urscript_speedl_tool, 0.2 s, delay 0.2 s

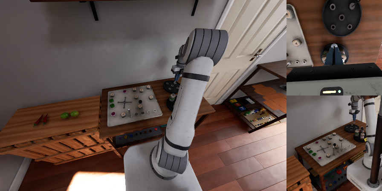R 270 490 617, 0 100 -1, 98 1 22, 3. Base. Camera 1527, 0 74 67, 100 0 0

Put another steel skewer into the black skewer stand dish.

speedl(in_tool([0.078, 0.128, 0.129, 0.00, 0.00, 0.00]), a=5)
rq_move(254)
set_base([0.000, 0.000, 0.00])
